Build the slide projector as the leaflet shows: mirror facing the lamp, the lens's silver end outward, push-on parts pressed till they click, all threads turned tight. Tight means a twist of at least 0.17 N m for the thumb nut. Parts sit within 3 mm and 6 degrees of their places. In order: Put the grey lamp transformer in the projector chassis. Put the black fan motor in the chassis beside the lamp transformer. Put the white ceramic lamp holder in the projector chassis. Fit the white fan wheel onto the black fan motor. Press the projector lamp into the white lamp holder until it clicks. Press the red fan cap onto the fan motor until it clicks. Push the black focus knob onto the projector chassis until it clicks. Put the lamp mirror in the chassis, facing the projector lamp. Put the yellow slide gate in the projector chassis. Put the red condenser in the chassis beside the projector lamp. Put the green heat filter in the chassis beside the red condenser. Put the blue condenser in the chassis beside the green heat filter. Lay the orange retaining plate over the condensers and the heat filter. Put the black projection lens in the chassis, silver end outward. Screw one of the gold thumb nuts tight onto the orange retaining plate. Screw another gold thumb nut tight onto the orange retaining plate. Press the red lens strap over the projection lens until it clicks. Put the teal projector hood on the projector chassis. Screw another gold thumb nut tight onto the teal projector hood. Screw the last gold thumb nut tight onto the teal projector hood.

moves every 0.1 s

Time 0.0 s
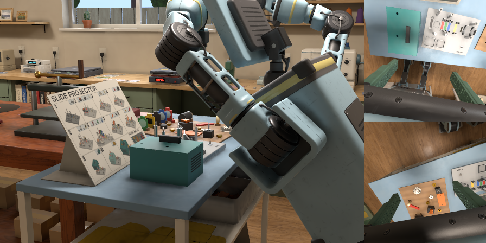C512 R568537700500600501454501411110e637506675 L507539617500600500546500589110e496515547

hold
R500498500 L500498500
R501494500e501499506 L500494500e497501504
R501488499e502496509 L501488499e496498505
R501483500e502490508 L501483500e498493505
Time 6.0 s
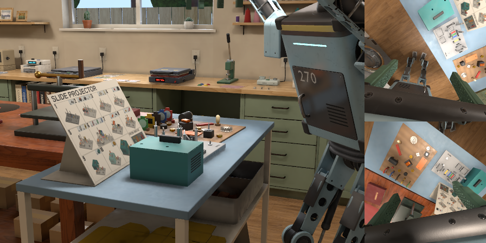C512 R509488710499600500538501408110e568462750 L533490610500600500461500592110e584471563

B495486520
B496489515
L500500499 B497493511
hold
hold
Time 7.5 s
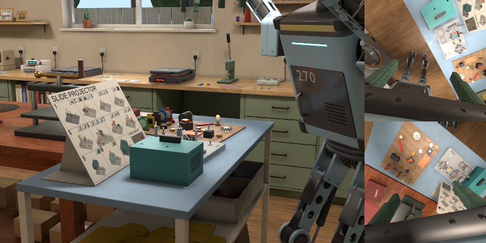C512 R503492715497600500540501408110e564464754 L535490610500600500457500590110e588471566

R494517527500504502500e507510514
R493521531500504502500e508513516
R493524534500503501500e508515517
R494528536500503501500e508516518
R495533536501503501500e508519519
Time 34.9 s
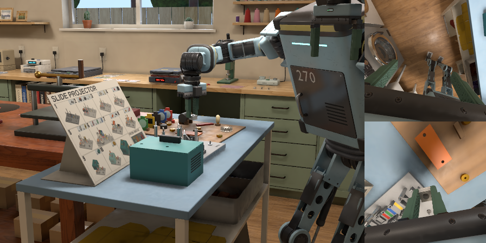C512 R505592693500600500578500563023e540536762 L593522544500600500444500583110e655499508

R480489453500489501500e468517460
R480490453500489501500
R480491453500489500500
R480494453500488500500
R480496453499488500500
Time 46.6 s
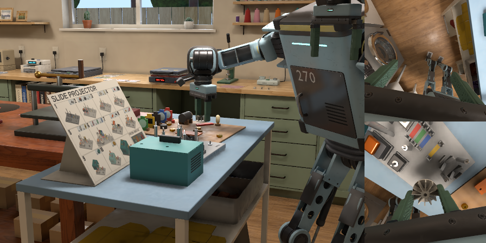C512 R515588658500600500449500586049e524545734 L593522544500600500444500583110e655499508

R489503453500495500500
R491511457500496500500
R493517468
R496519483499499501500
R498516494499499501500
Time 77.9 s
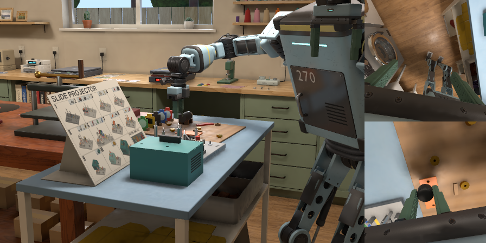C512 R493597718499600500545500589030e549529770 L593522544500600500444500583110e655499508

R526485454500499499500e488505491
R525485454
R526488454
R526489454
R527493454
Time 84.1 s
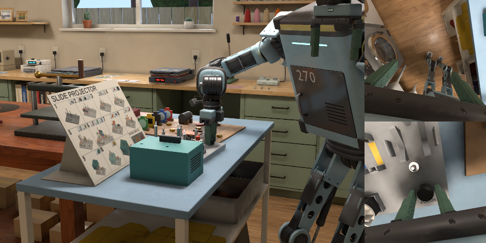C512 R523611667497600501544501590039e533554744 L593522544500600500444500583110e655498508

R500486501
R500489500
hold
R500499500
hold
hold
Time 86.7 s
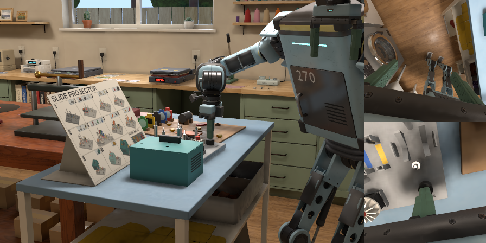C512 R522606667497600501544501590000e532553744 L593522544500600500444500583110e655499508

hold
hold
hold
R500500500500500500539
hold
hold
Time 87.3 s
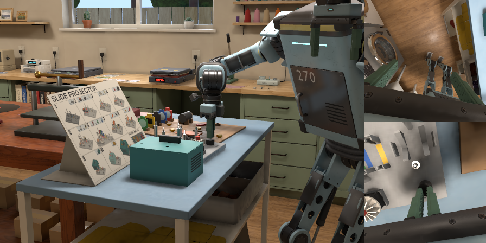C512 R523606667497600501544501590016e532553744 L593522544500600500444500583110e655498508

hold
hold
hold
R500503500
R500508500
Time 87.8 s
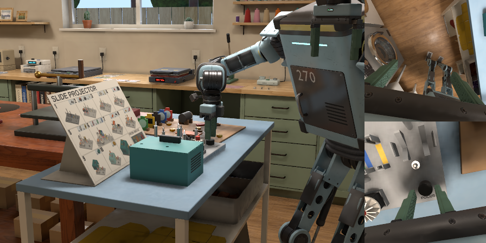C512 R523607667497600501544501590039e532553744 L593522544500600500444500583110e655498508

R500512500
R500513500
R500510500
R500505500
hold
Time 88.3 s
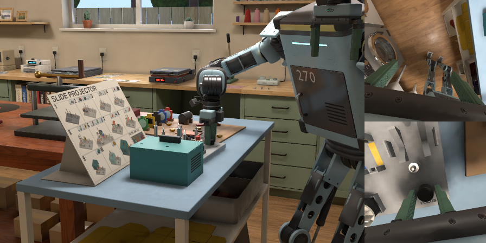C512 R523612667497600501544501590039e533554744 L593522544500600500444500583110e655498508

hold
R500501500500500500461
hold
hold
R500500500
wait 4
R500500499
hold
hold
R500499499
R500498499
hold
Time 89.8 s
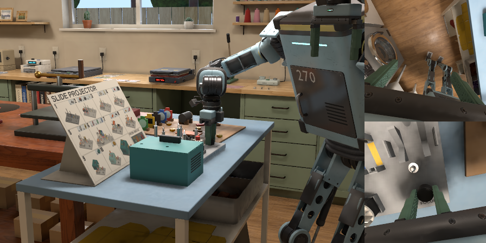C512 R523612667497600501544501590030e533555744 L593522544500600500444500583110e655498508

hold
Re496494499
Re492487499
Re490482499
Re491481498
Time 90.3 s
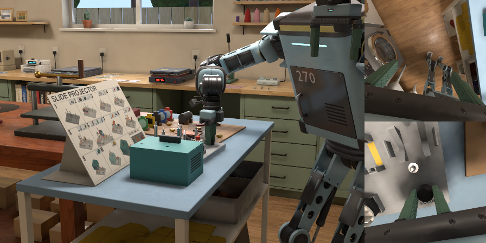C512 R523612667497600501544501590030e531550743 L593522544500600500444500583110e655499508

Re491481497
Re492482497
Re492482497
Re493483496
hold
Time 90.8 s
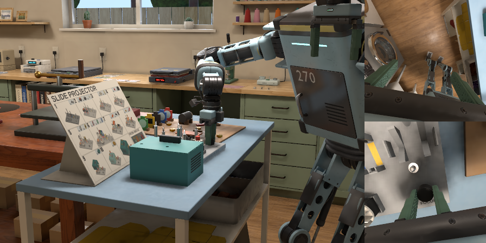C512 R523612667497600501543501590030e527541742 L593522544500600500444500583110e655499508

Re497493498
hold
hold
R500498499500500500510
R500498499500500500509
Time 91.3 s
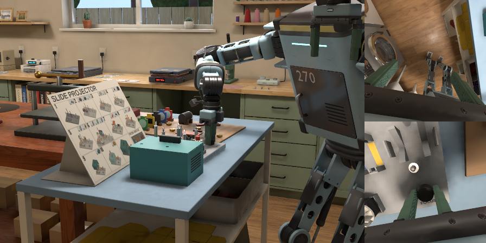C512 R522611667497600501543501590040e526539742 L593522544500600500444500583110e655499508

hold
hold
hold
R500495501
R500485501
R498473503500501500500
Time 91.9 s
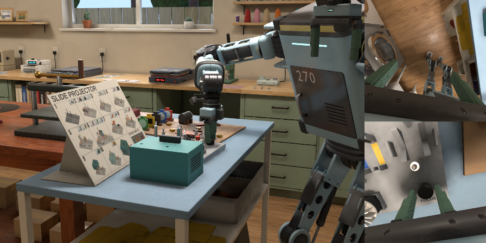C512 R523608667497600501543501590039e526538742 L593522544500600500444500583110e655499508

R496463507501503500500
R490461517501508500500
R484465528500513500500
R479474535499516500500
R477483538500518500500
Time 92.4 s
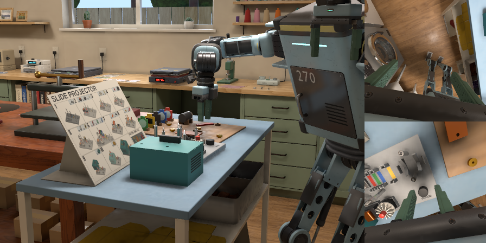C512 R516590678497600501559501581039e531529753 L593522544500600500444500583110e655499508

R477490538500519500500
R477494538500519500500
R477497538500519500500
R477499539500518500500
R477501539500518500500
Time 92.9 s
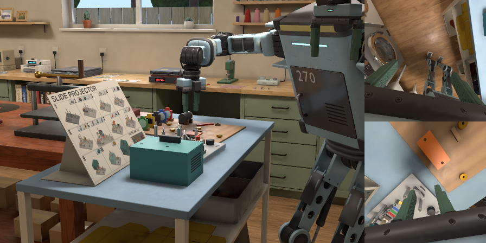C512 R503587699497600501583501556039e542525765 L593522544500600500444500583110e655499508

R477502538500518500500
R476503538499519500500
R476504538499519500500
R477505539500518500500
R477505539500518500500
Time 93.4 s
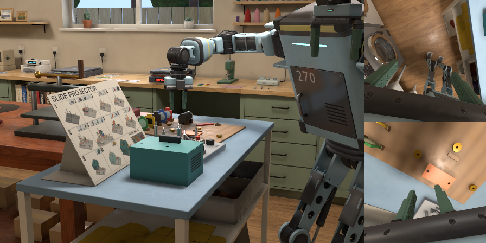C512 R492589717499600501596501528039e548524770 L593522544500600500444500583110e655499508

R477505538500519500500
R477506538500519500500
R476506538500518500500
R476505538500518500500
R477505538500519500500e494499496
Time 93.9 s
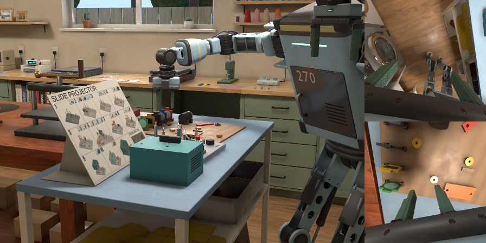C512 R478592740500600501600500490039e548524770 L593522544500600500444500583110e655499508

R477505538500519500500
R477504537500518501500
R479506535500516500500
R482504529500514500500
R487503521500511500500
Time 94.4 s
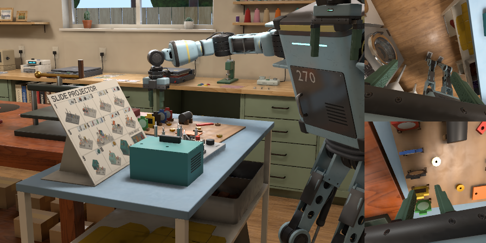C512 R467594758500600500592500462039e542526765 L593522544500600500444500583110e655499508

R492501513500506500500
hold
R499500501
hold
hold
R502505503501500501500
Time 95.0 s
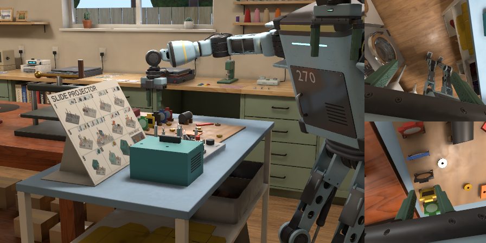C512 R464595762500600500589500455039e540527763 L593522544500600500444500583110e655499508

R505513509502501501500
R505519510
R502520505
R500515501
R500507499
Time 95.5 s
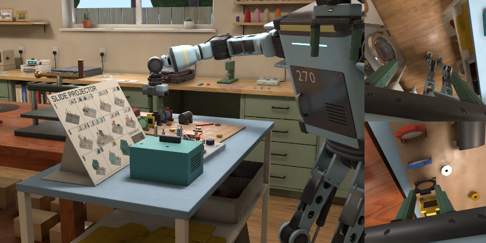C512 R466603765499600501589501454039e541529764 L593522544500600500444500583110e655499508

hold
hold
R500500500500500500461
hold
hold
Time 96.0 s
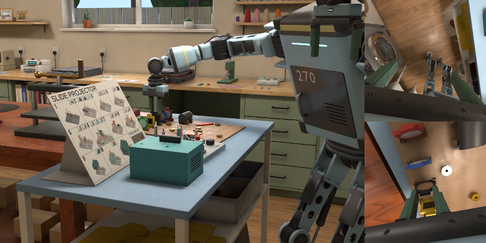C512 R466603765499600501589501454022e541529764 L593522544500600500444500583110e655499508

hold
hold
R500494500
R500486500
R501476499
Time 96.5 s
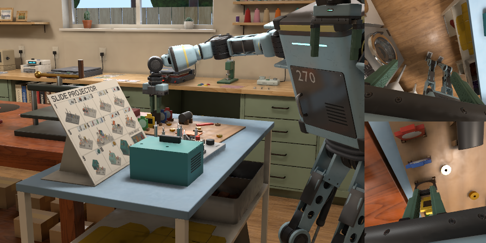C512 R466601765499600501589501454021e541528764 L593522544500600500444500583110e655499508

R502470498
R508465490
R516462480
R523462471500499500500
R527467464
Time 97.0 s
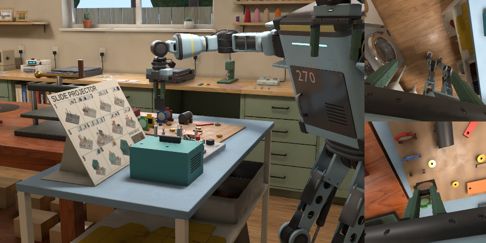C512 R471584759499600502589502454021e548522770 L593522544500600500444500583110e655499508

R528474459
R527478456
R525481453
R524484451
R522486450499499499500
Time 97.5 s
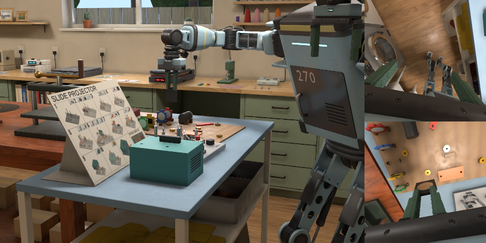C512 R485571736498600501589502455021e553520773 L593522544500600500444500583110e655499508

R520487449
R516488447e480498488
R513489446500500499500e476497483
R510488446e472500478
R509490446e470502474
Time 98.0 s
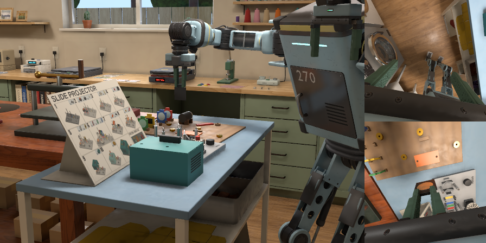C512 R495564706499600501589501455021e542520765 L593523544500600500444500583110e655499508

R505490446e469500470
R501489445499499500500
R497489445
R495490445
R492492445
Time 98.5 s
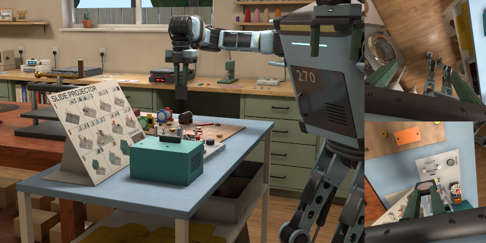C512 R495558679499600500590501456021e525520745 L593522544500600500444500583110e655499508

R489495446
R486501446500499500500e479496450
R483507447
R482515450
R482524455499500500500
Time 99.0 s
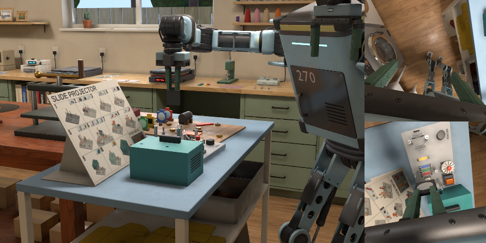C512 R488560648500600501590500457021e515519718 L593522544500600500444500583110e655499508

R483534461
R484542469
R488548478
R492549486e501520485
R495544493e502517492
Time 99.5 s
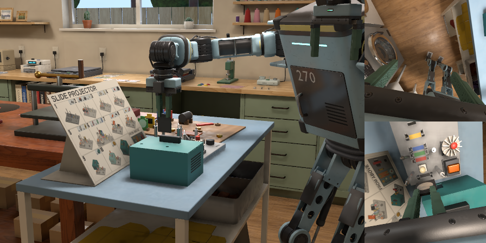C512 R481582632500600500590500457021e514529702 L593522544500600500444500583110e655499508

R497533498e502514497
R499520500
hold
R500501500
hold
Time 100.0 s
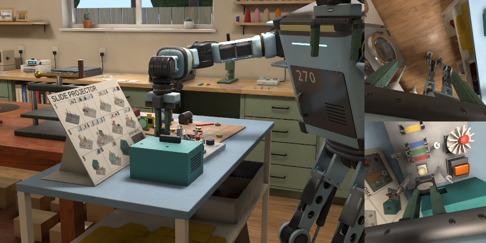C512 R481591631500600500590500457021e515533700 L593522544500600500444500583110e655499508

hold
R500502500
R501506501500500501500
R501509501
R500509501
R500510500
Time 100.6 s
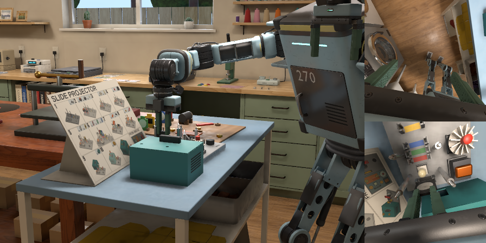C512 R481594632499600500590501457021e515534701 L593522544500600500444500583110e655499508

R500512500
R500513500
R500511500
R500507500
hold
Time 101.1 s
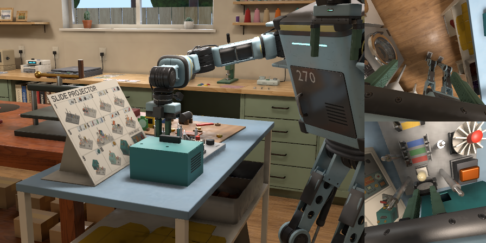C512 R481600632499600500590501457021e515537700 L593522544500600500444500583110e655499508

hold
R500501500500500500518
hold
hold
hold
hold
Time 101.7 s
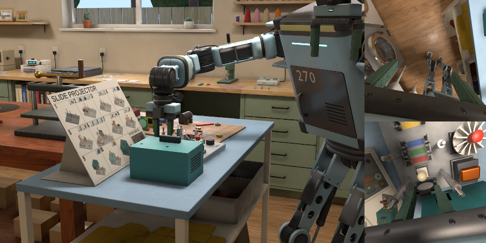C512 R481600632499600500590501457039e515537700 L593522544500600500444500583110e655499508

R501494500
R501485500
R499473501
R499463504e496479504
R498457511
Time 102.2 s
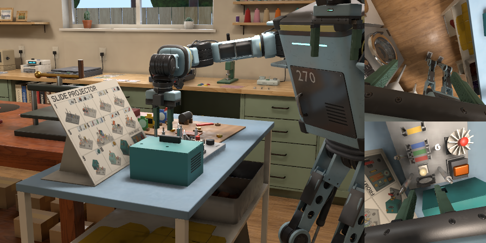C512 R480587633499600500590501457039e514532702 L593522544500600500444500583110e655499508

R496458522
R494468534
R492480544
R491493549
R491502551
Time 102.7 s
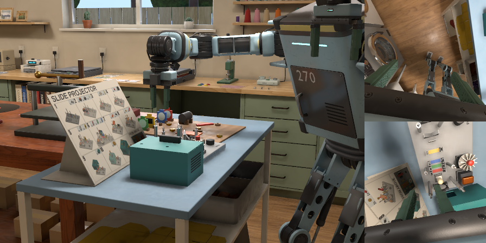C512 R477575651499600500590501457039e515526718 L593522544500600500444500583110e655499508

R491507551
R491508551500501500500e512499537
R491508551e513498535
R491508551e514499532
R491509551
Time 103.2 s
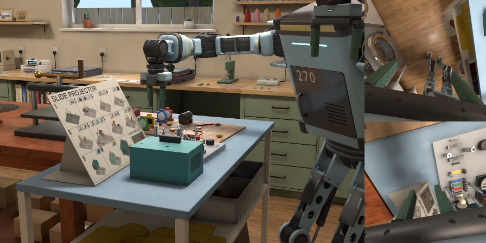C512 R471580681499600500590501456039e522526738 L593522544500600500444500583110e655499508

R490509551
R490509551
R491508551500501500500
R491508551
R491509551
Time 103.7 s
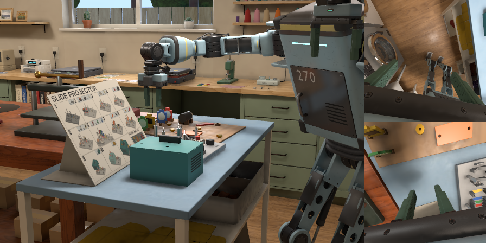C512 R467584706499600500589501455039e530527751 L593522544500600500444500583110e655499508

R490509550
R490508550
R491508550e508497510
R491508551500501500500e506497508
R491509549
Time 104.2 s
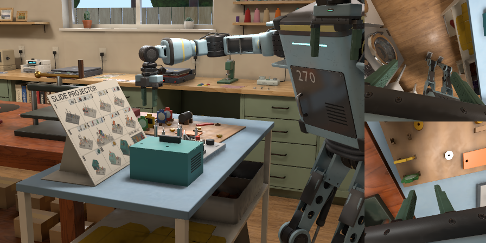C512 R461589736500600500589500455039e534526757 L593523544500600500444500583110e655499508

R492511545
R493512536
R495514524
R497511512
hold
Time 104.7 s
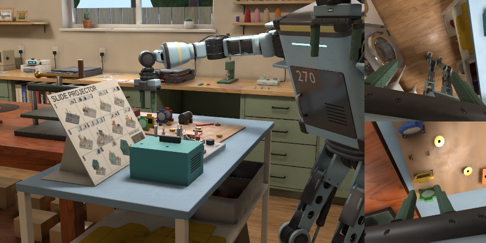C512 R458595750500600500589500455039e534529757 L593522544500600500444500583110e655499508

hold
R501501501
R503507505
R505515509501501500500
R504519507
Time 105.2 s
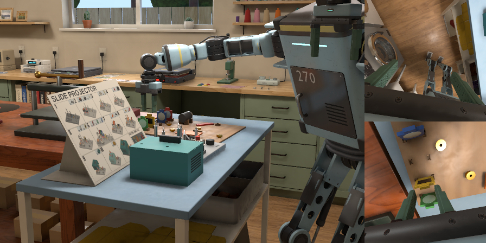C512 R460599753500600501589501454039e535529758 L593522544500600500444500583110e655499508

R501519503
R500512500
hold
hold
hold
R500500500500500500461
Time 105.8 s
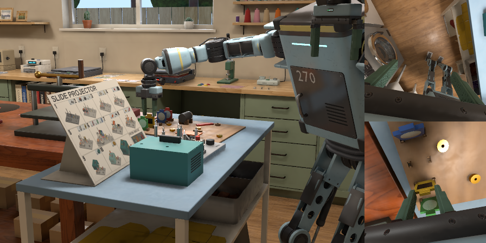C512 R460603753500600501589501454039e535531757 L593522544500600500444500583110e655499508

hold
hold
hold
R500498500
R500491500
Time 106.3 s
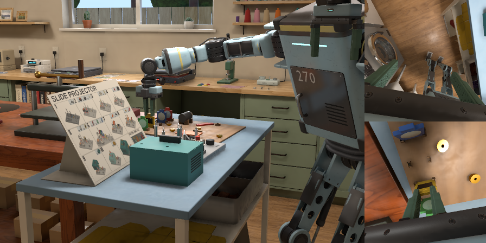C512 R460602753500600501589501454021e535531757 L593522544500600500444500583110e655499508

R500483500
R501475498
R502469495
R506464485
R510463473
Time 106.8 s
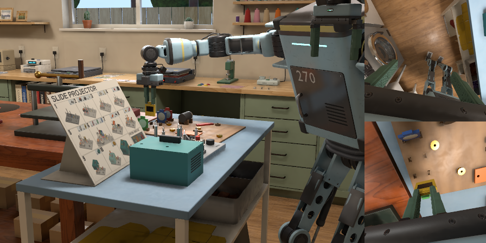C512 R461587748499600501589501454021e537527760 L593522544500600500444500583110e655499508

R514469461e506488506
R517477455500499500500
R519484452
R519489451
R519492449499499499500
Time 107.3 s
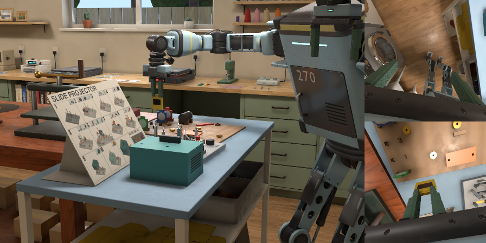C512 R471577724499600501589502455021e539523762 L593522544500600500444500583110e655499508

R519495448
R519498448
R519499449e487501486
R519500449e486499484
R519500449500499499500
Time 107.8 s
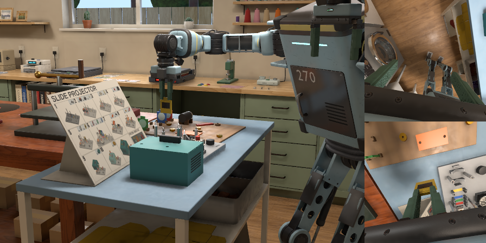C512 R481575696499600501590501455021e533524755 L593522544500600500444500583110e655498508

R520503449
R519505449
R519509450499499500500
R518513452e484506473
R516520457
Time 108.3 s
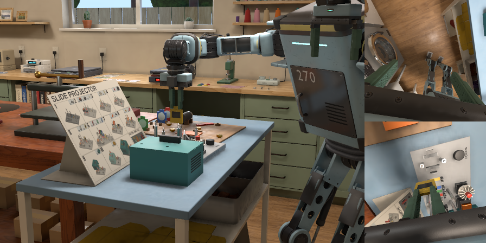C512 R492580670500600500590500457021e524527742 L593523544500600500444500583110e655498508

R513525465
R509527478
R504523490
R501513497
hold
